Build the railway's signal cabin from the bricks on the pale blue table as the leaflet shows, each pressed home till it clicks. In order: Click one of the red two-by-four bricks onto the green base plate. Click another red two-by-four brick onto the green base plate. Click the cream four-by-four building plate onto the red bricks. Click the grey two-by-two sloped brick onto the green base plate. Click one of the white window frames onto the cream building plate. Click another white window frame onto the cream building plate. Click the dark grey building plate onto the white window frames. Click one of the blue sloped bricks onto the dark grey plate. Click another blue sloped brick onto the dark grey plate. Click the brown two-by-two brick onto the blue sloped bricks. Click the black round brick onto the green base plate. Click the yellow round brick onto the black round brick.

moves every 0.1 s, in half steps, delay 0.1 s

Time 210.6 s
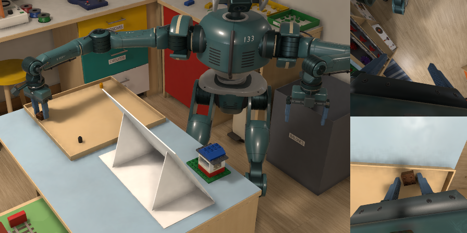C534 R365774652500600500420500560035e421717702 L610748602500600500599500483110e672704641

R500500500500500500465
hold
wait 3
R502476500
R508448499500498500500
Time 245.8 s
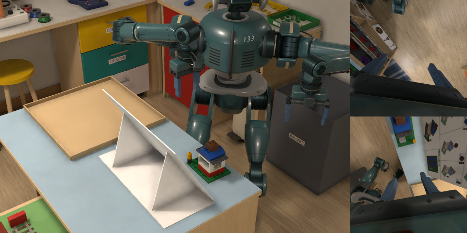C534 R507721606500600500417500445060e452686654 L610748602500600500599500483110e672704641

hold
hold
hold
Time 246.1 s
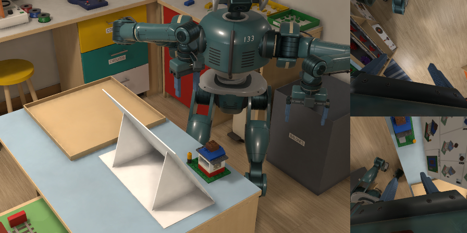C534 R507721606500600500417500445060e452686654 L610748602500600500599500483110e672704641

done
